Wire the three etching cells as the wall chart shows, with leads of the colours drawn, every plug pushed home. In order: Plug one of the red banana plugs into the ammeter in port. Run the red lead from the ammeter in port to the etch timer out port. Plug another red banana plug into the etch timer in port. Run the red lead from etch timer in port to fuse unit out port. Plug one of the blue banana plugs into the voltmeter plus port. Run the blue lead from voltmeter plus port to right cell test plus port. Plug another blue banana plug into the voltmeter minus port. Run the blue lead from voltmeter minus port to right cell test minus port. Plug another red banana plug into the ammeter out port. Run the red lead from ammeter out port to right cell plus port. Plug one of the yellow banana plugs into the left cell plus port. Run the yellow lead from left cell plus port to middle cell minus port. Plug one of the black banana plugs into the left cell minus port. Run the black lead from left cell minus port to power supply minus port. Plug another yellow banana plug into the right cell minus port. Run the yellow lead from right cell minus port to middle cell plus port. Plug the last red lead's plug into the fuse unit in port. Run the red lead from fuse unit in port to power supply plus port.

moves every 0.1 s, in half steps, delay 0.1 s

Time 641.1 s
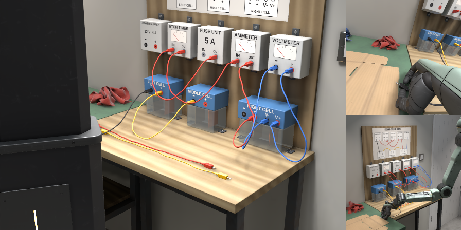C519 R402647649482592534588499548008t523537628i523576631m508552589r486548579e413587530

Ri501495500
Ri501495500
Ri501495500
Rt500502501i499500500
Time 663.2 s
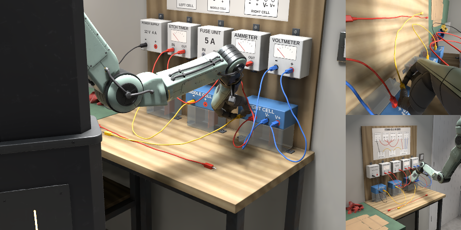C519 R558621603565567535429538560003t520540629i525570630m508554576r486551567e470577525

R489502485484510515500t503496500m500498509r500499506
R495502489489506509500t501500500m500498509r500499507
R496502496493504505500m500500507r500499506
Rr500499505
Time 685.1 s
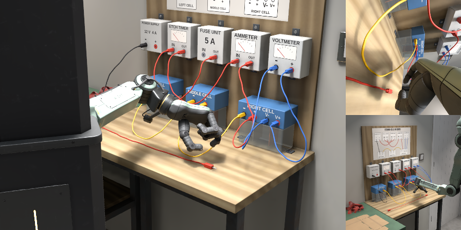C519 R529632562538570439590488542012t523534629i523578631m508553589r486548579e432592510

hold
hold
R503518490
R506536482498500500500
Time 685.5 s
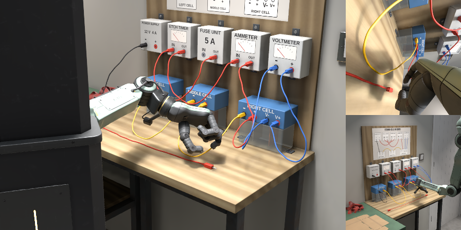C519 R529633561539569439589488543012t523534629i523578631m508553589r486548579e432592509

R506546482
R503544488
R501536494
R500524498
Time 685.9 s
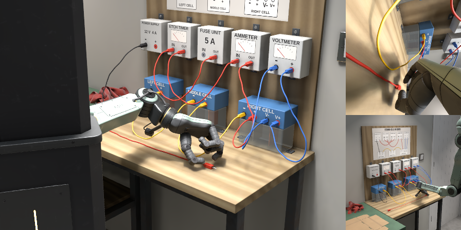C519 R530642558539569439589488543012t523534629i523578631m508553589r486548579e432592508

R500512500
R500506500
hold
hold
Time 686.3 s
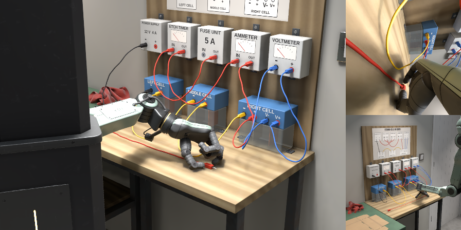C519 R530645557539569439589488543012t521535628i523578631m508553589r486548579e432592508

Rt502502501i501496500
Rt502504501i501495500
Ri501495500
Ri500495500
Rt502502500i500495500
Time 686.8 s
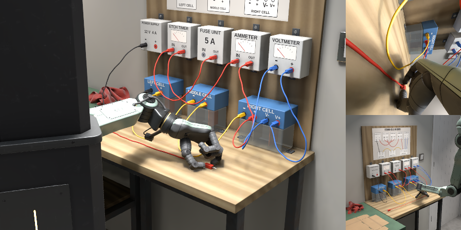C519 R530645557539569439589488543007t520537628i524574631m508553589r486548579e432592508

Rt502502500i500495500
Rt502503500i501495500
Rt502504501i501495500
Rt502505498i501494497m500500499r500500499
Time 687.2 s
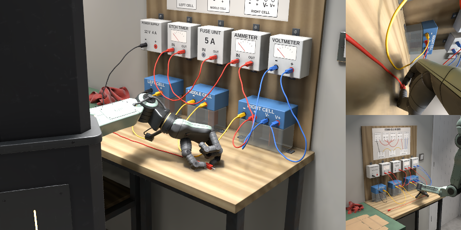C519 R531645558539569439589488543003t521539628i524569631m508553589r486548579e432592508

Rt502511494i502488492m500500496r500500497
Rt503516491i504483488r500500496
Rt502514493m500500496r500500496
R498500500t502516493i504482489m500500496r500500497
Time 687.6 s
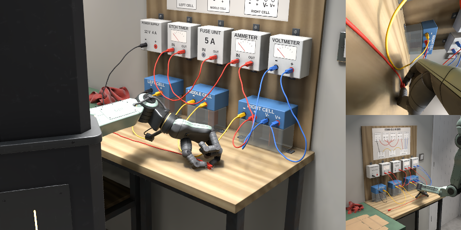C519 R531645558539569439589488543000t522542627i524568631m508553586r486548576e432592508

R498494500m500500496r500500497
R498474500500496500500m500500496r500501497
R496444504498492502500t501512494i503485491m500500496r500501497
R489418505494484503500t500508497i502489494m500500497r500501497
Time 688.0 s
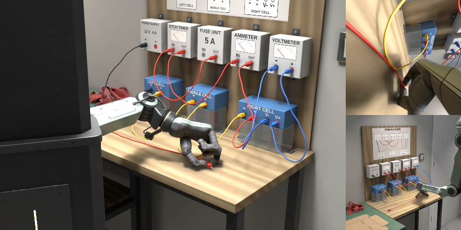C519 R530643558540569439589488544000t522542628i524567631m508553581r486549572e431592507

R485400509489476505500t500507497i501490494m500500497r500501497
R481392512487468507500t500509496i501489493m500501497
R479390514485464507500t502511495i503487492r500501498
R479386514485462507500t501513494i503485491r500502499
